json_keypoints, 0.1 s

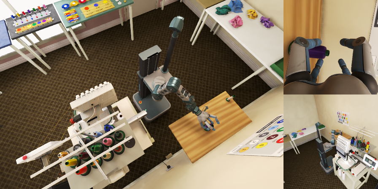R 698 101 121, 93 29 -24, 37 -63 69, 82, tips 0 -51 158, 51 0 158, 0 51 157, -51 0 157. Base. Camera 525 -544 1338, -31 21 -93, 54 84 1
{"arm": {"points": [586.4, 66.8, 149.9, 678.7, 133.1, 85.7, 716.7, 69.1, 155.9], "thumb": [0.0, -50.5, 157.6], "index": [50.9, 0.0, 157.5], "middle": [0.0, 50.8, 157.0], "ring": [-50.8, 0.0, 157.3]}, "base": [0.0, 0.0, 0.000]}

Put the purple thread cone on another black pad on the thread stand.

{"arm": {"points": [586.4, 66.3, 144.2, 678.6, 132.8, 79.9, 716.8, 68.4, 150.4], "thumb": [0.0, -50.7, 157.6], "index": [51.2, 0.0, 157.6], "middle": [0.0, 51.2, 157.1], "ring": [-51.2, 0.0, 157.3]}}
